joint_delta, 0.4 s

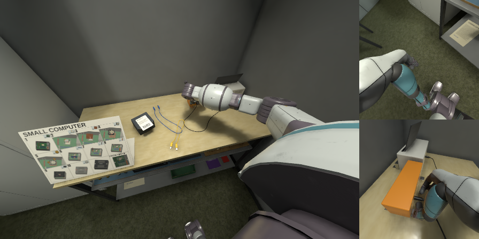R joints 58 55 -57 89 28 -95 149, 718 -540 840, 40 -8 -91, -36 -93 -8, 15, tips 24 32 133, 26 81 135, 9 54 88. L joints -36 14 -1 132 -1 -75 77, 138 238 651, -18 -44 -88, -40 -79 47, 119, tips 21 14 152, 30 -130 154, 6 -130 154. Torso joints 524. Base. Head -31 49. Camera 149 -40 1496, 56 -33 -76, -51 -86 0

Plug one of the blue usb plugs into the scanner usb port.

R495523512546511474506498t501503500i500501500m500500505 L499500500500500501500500t500500500i500500500m500500500 B500500500
